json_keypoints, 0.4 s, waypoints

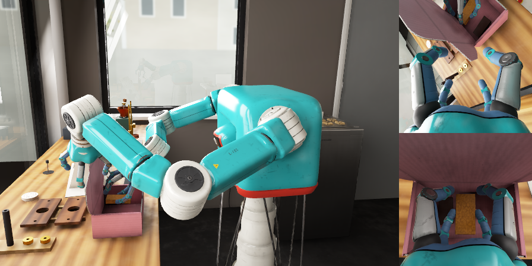R 511 -4 101, 69 2 -72, -49 -72 -48, 57, tips 0 -35 123, 35 0 123, 0 35 123, -36 0 124. L 550 188 257, 13 -56 -82, -99 2 -17, 83, tips 0 48 123, 48 0 123, 0 -48 123, -48 0 123. Base. Camera 354 1053 571, -12 -96 -24, -99 12 1
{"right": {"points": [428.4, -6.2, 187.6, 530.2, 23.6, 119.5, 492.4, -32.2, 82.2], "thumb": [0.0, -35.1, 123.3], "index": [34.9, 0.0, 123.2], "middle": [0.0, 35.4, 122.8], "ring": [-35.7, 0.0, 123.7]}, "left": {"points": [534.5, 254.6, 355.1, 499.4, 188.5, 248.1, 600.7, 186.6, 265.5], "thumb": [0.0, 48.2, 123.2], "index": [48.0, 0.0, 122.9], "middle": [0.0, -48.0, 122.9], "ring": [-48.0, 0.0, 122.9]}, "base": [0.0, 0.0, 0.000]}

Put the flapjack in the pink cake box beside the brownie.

{"right": {"points": [435.8, -6.5, 129.2, 533.9, 18.0, 57.6, 503.4, -27.0, 27.4], "thumb": [0.0, -37.2, 123.3], "index": [37.0, 0.0, 123.2], "middle": [0.0, 31.6, 122.3], "ring": [-31.4, 0.0, 121.9]}, "left": {"points": [534.3, 254.6, 355.3, 498.9, 188.5, 248.2, 600.8, 186.5, 265.7], "thumb": [0.0, 48.5, 123.2], "index": [48.4, 0.0, 122.9], "middle": [0.0, -48.4, 122.9], "ring": [-48.4, 0.0, 122.9]}}
